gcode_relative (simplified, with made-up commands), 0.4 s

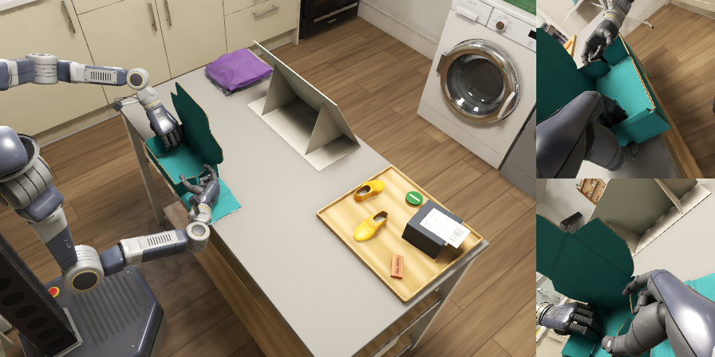R 498 -120 64, 1 100 -5, 100 -1 -5, 46, tips 22 4 124, 20 86 126, 6 44 74, -10 40 65, -22 40 58. L 494 88 25, 1 -1 -100, -9 100 -1, 23, tips 15 -29 123, 20 -67 124, 4 -68 125, -12 -69 122, -28 -67 110. Base. Camera 142 -994 1111, 38 53 -76, 81 -59 0

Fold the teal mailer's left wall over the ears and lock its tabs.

T1 G91 G1 X0.0 Y0.0 Z0.0 A0.0 B0.0 C0.0 S49.1
T2 G91 G1 X-0.6 Y5.5 Z1.3 A-5.9 B-0.5 C-0.1 S4.1
T2 M100 (thumb) 0.3 -5.9 -1.4
T2 M100 (index) 0.1 5.4 -0.7
T2 M100 (middle) 0.6 5.8 -1.4
T2 M100 (ring) -0.1 2.4 -0.3
T2 M100 (little) 0.7 2.5 -0.8
